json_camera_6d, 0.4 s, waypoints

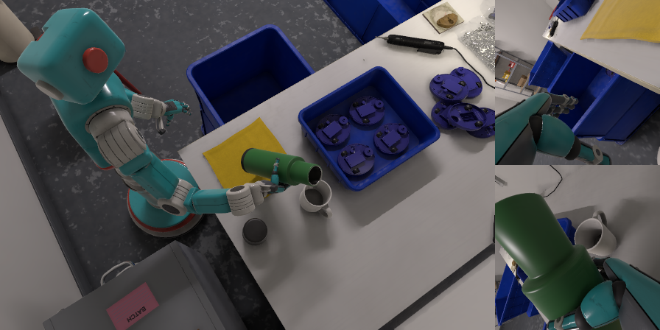R 101 10 897, 45 -83 32, 59 55 60, 63, tips 7 -6 81, 13 72 80, 2 72 82, -9 72 80, -19 70 67. L -221 -149 1086, -1 31 95, -84 51 -17, 63, tips 10 8 81, 14 -69 82, 3 -70 83, -8 -70 80, -19 -69 68. Camera 1021, 0 -31 -95
{"right": {"position": [0.101, 0.010, 0.897], "rotation": [0.669, 0.083, -0.739, 0.590, 0.545, 0.596], "gripper": 0.063, "thumb": [0.007, -0.006, 0.081], "index": [0.013, 0.072, 0.080], "middle": [0.002, 0.072, 0.082], "ring": [-0.009, 0.072, 0.080], "little": [-0.019, 0.070, 0.067]}, "left": {"position": [-0.221, -0.149, 1.086], "rotation": [0.536, 0.803, -0.261, -0.844, 0.508, -0.171], "gripper": 0.063, "thumb": [0.010, 0.008, 0.081], "index": [0.014, -0.069, 0.082], "middle": [0.003, -0.070, 0.083], "ring": [-0.008, -0.070, 0.080], "little": [-0.019, -0.069, 0.068]}}

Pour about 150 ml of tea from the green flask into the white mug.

{"right": {"position": [0.100, 0.003, 0.933], "rotation": [0.778, 0.187, -0.599, 0.464, 0.471, 0.750], "gripper": 0.054, "thumb": [0.015, 0.044, 0.069], "index": [0.013, 0.044, 0.082], "middle": [0.003, 0.051, 0.082], "ring": [-0.008, 0.057, 0.083], "little": [-0.020, 0.067, 0.068]}, "left": {"position": [-0.221, -0.149, 1.085], "rotation": [0.536, 0.803, -0.260, -0.844, 0.508, -0.171], "gripper": 0.063, "thumb": [0.010, 0.008, 0.081], "index": [0.014, -0.069, 0.082], "middle": [0.003, -0.070, 0.083], "ring": [-0.008, -0.070, 0.080], "little": [-0.019, -0.069, 0.068]}}
